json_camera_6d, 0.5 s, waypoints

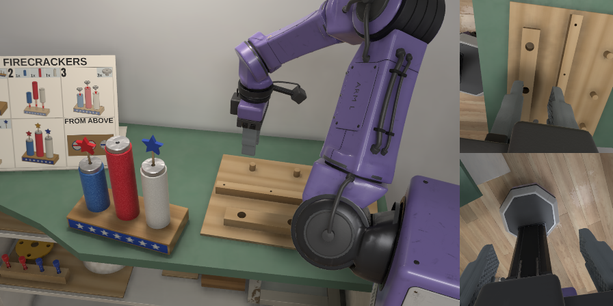R 558 69 776, -3 77 64, 93 25 -26, 94. L 45 -20 1061, -4 78 63, 24 -60 76, 30. Base. Camera 894, 3 -77 -64
{"right": {"position": [0.558, 0.069, 0.776], "rotation": [0.360, -0.585, 0.727, 0.933, 0.249, -0.261], "gripper": 0.094}, "left": {"position": [0.045, -0.020, 1.061], "rotation": [-0.971, -0.181, 0.159, 0.237, -0.602, 0.762], "gripper": 0.030}, "base": [0.000, 0.000, 0.000]}

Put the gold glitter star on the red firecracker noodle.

{"right": {"position": [0.558, 0.069, 0.777], "rotation": [0.360, -0.584, 0.727, 0.933, 0.249, -0.261], "gripper": 0.094}, "left": {"position": [0.224, 0.041, 1.167], "rotation": [-0.985, -0.129, 0.112, 0.168, -0.627, 0.761], "gripper": 0.030}, "base": [0.000, 0.000, 0.000]}
